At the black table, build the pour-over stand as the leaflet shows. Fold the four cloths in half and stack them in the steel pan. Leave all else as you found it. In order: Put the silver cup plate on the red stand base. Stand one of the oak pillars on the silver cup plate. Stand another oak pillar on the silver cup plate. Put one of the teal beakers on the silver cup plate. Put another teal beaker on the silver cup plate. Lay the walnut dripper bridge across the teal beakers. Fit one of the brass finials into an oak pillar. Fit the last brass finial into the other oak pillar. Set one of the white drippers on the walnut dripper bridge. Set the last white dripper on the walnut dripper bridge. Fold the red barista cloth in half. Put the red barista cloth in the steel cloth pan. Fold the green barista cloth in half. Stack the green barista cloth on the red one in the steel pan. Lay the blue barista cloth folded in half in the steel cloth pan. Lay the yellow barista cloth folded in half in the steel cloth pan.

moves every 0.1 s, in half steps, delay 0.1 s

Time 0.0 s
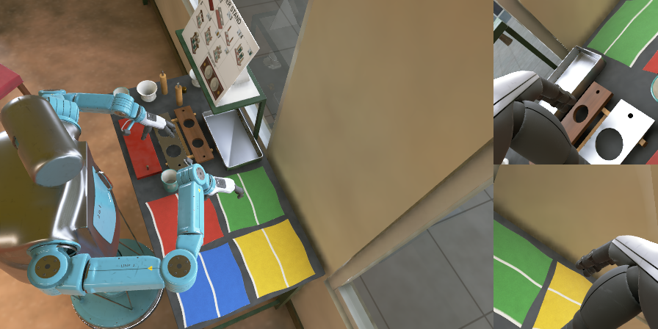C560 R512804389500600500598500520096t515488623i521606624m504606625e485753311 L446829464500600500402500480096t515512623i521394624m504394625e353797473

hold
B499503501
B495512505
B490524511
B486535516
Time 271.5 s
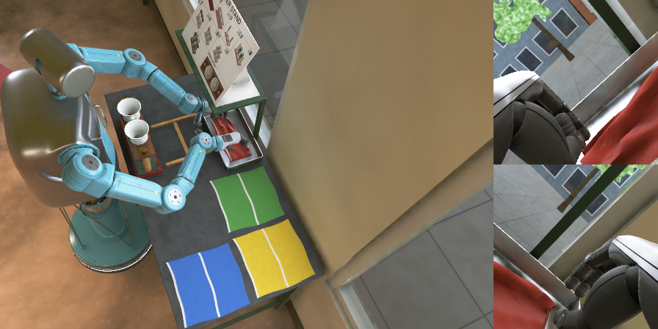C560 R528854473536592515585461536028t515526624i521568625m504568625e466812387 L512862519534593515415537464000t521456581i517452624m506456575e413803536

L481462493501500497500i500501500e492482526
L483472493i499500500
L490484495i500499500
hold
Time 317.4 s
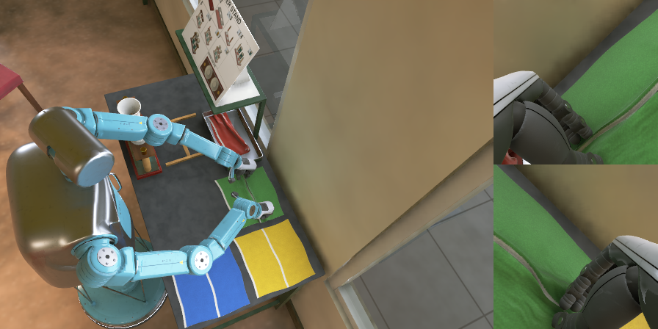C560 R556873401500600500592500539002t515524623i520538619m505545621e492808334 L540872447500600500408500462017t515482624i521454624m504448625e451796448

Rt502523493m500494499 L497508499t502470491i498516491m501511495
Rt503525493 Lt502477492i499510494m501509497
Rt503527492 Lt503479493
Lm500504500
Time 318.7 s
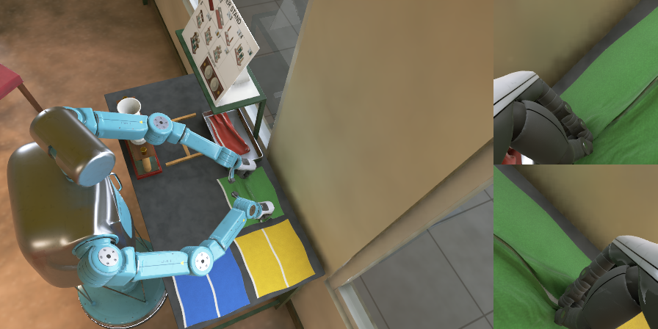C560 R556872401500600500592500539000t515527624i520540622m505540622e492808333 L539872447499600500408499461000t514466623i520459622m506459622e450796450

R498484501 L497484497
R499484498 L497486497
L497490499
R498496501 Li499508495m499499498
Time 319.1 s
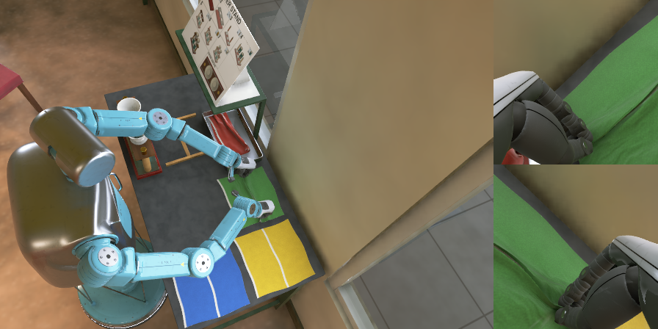C560 R556869401500600500592500539000t515527624i520540622m505540622e493808332 L538869447499600500408499461000t514466623i520459622m506459622e450794454

hold
hold
R500500500 L500500500t503487495i499505497m500499500
R500498500 Lt503491496i500502498m500497501
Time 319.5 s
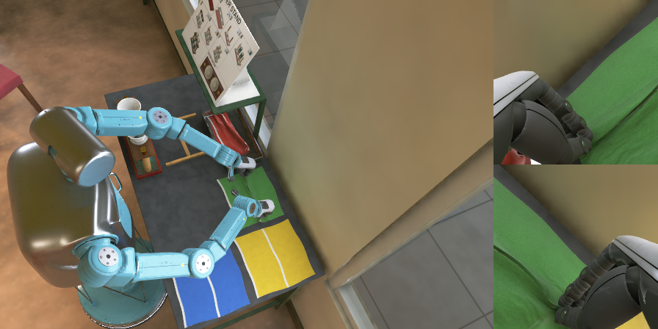C560 R556868401500600500592500539000t515527624i520540622m505540622e493808331 L538868447499600500408499461000t514463622i521457623m504457622e450794454

R503494501 L500498500t502502500i502488502m499486503
R505490503 L499496498t501515502i502476504m499475504
R505488503 L499494498t500520502i501471503m500473502
R505486503 L499494498t499516502m500483501
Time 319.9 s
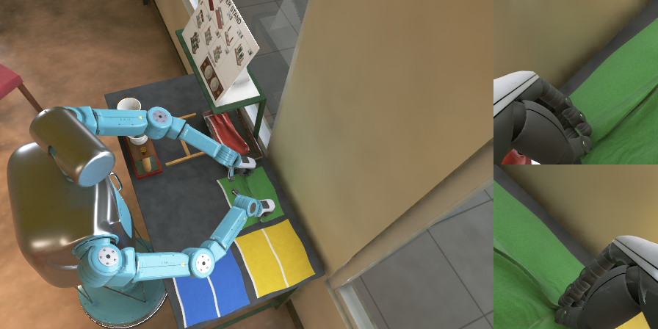C560 R556867401500600500592500539000t515528624i520540622m505540622e493807332 L538868446499600500408499461007t515466622i522445625m504443625e450794454

R505482503 L499494498i499490499m501492500
R506482504 L499492498t500502501
R506482504 L499492498m500499500
R506482504 L499494498t501499500
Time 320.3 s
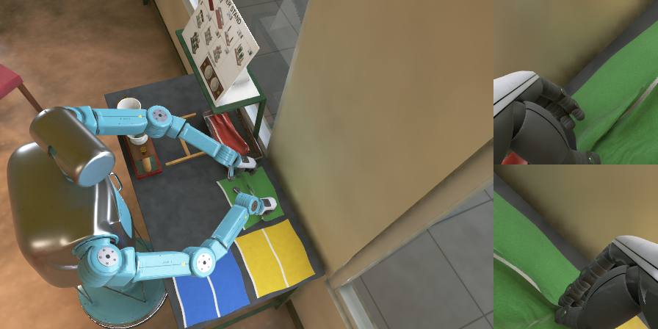C560 R557864402500600500592500539000t515528624i520540622m505540622e494806332 L538866446499600500408499461042t514482624i522425625m504426626e449793455

R506482504 L499494498
R506484504i498488493 L499494498t501499500i499501500
R505486503 L499494498
R504488501 L499496498502500499500
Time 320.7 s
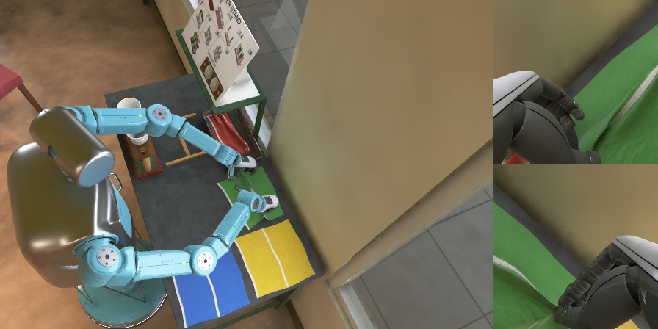C560 R559860403500600500592500539000t515528624i520540622m505540622e495804333 L538865446499600500408499461041t515481624i521425625m504425626e449792456

R503492501 L499496498
R503496501
hold
hold
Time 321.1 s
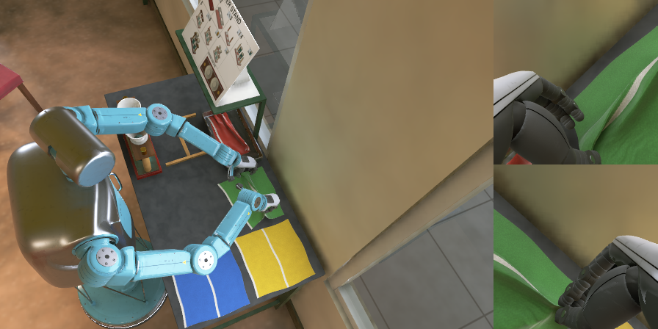C560 R559858403500600500592500539000t515528624i520541622m505540622e495803333 L538864445500600500408500461040t515481624i521426625m504425626e449792457

hold
R500498500 L501502497
L504504494499500498500
R500496500 L507508489
R501496502 L506510487501500497500
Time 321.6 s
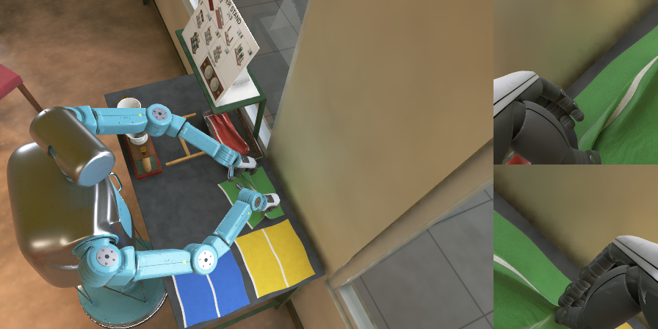C560 R559858403500600500592500539000t515528624i520541622m505540622e495803333 L538864445500600500408500461040t515481624i521426625m504425626e450792456

R501496502 L506512487
R501496502 L506516492
R501494502 L503518495
R501494502 L502520499
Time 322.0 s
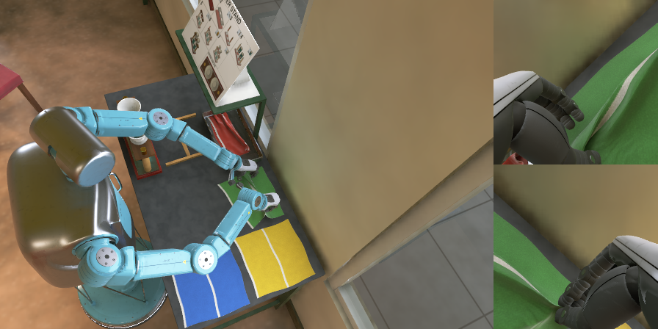C560 R559857403500600500592500539000t515528624i520541622m505540622e496803334 L540867442501600501408501461040t515481624i521426625m504425626e451794451

R499496503 L500520500
R499496503 L500516500
L500510500
R501498502 L500508500
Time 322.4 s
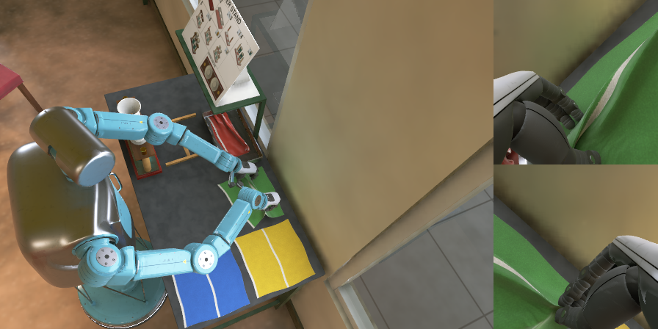C560 R559856404500600500592500539000t515528624i520541622m505540622e496802334 L540871442501600501408501461040t515481624i521426625m504425626e451796449

L500506500
hold
hold
hold
Lt500495500i500505500m500506500
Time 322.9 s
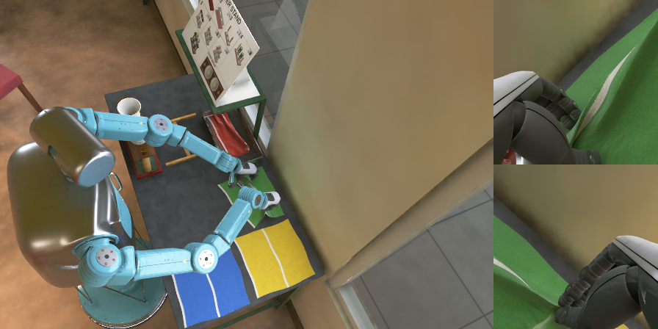C560 R559856404500600500592500539000t515528624i520541622m505540622e496802334 L540872442501600501408501461040t515481624i521426625m504425626e451797448

L503500501
Li500505500m500506500
L504500501t500496500i500505500m500506500
Lt500496500i500505500m500506500
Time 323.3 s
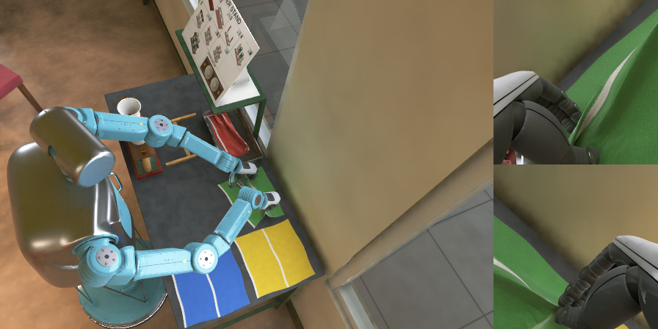C560 R559856404500600500592500539000t515528624i520541622m505540622e496802334 L540872443501600501408501461030t515476624i521431625m504432626e451797447

L503500501t500496500i500505500m500506500
L503500503t500496500i500505500m500506500
Lt500496500i500505500m500506500
L504500501t500495500i500505500m500506500
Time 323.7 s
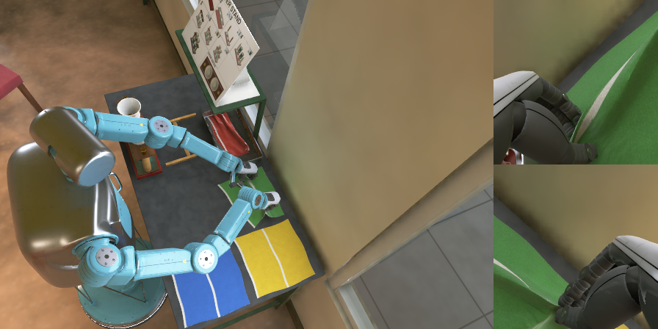C560 R559856404500600500592500539000t515528624i520541622m505540622e496802334 L541872443501600501408501461017t515471624i521438625m504440626e451797446

Lt500495500i500505500m500506500
Lt500495500i500505500m500506500
Lt500495500i500505500m500506499
Lt500495500i500506500m500506499
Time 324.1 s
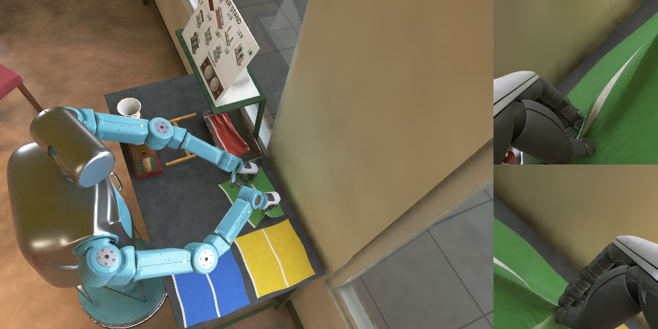C560 R559856404500600500592500539000t515528624i520541622m505540622e496802334 L542872443501600501408501461006t516466625i521443626m504447626e451797445

Lt500495500i500506500m500506500
Lt500495500i500506499
Lt499494500i500506499
Lt499492499
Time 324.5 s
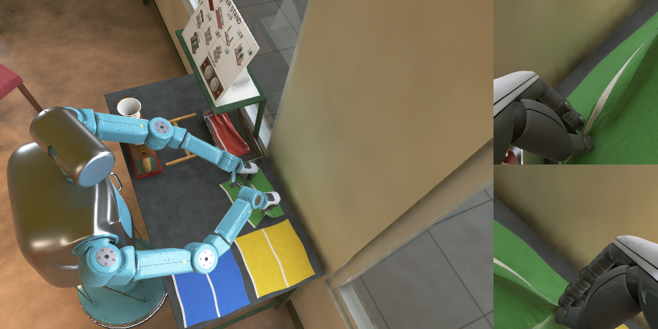C560 R559856404500600500592500539000t515528624i520541622m505540622e496802334 L542872443501600501408501461000t516463625i521448626m504452626e451797445

Lt500491497i500507498m501503498
Lt501480492i499514495m501507496
Lt503470486i497520491m501510494
Lt503467485i496521490m501511494
L500496500
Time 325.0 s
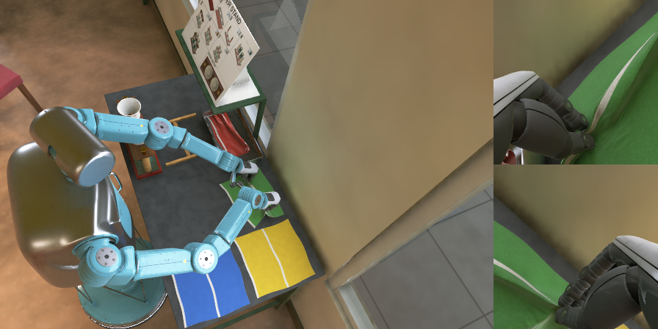C560 R559856404500600500592500539000t515528624i520541622m505540622e496802334 L542872443501600501408501461000t516462625i523450626m504454625e451797445

L499492503
L499488503i496521490
L498486501
L498484501
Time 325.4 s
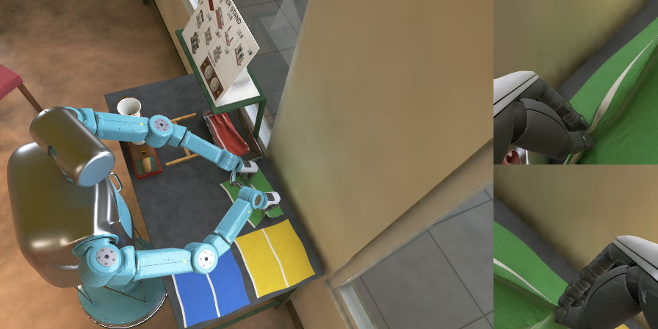C560 R559856404500600500592500539000t515528624i520541622m505540622e496802334 L541870443501600501408501461000t516462625i522450626m504454625e451796448

L499484503
L499484503
L499484503
L498488501
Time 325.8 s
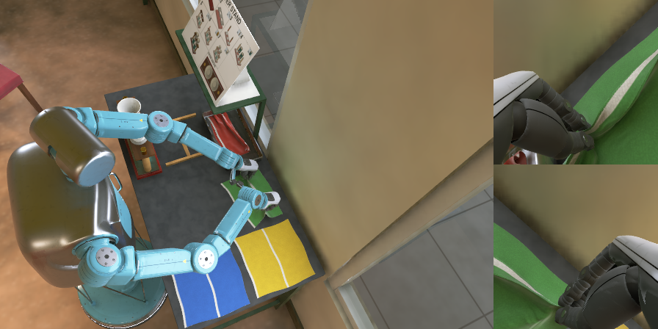C560 R559856404500600500592500539000t515528624i520541622m505540622e496802334 L541867444501600501408502461000t516462625i522450626m504454625e451794450

hold
L500498500
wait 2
R499494498 L498490501499500498500
R499490498501498497500 L496480499
